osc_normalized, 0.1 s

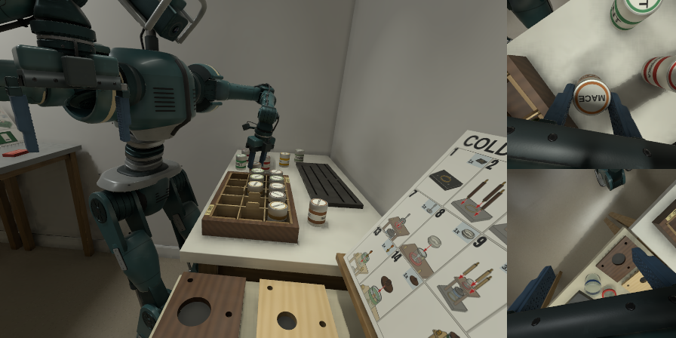R 258 -361 263, -1 0 -100, 26 97 0, 110. L 275 262 61, -21 8 -97, 39 92 -1, 48. Base. Camera 649 -575 347, -39 86 -32, 90 43 5

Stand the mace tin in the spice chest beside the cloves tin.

[0.000, 0.000, 0.000, 0.000, 0.000, 0.000, -1.00, 0.000, 0.000, 0.050, 0.000, 0.000, 0.000, 0.27, 0.000, 0.000, 0.000]
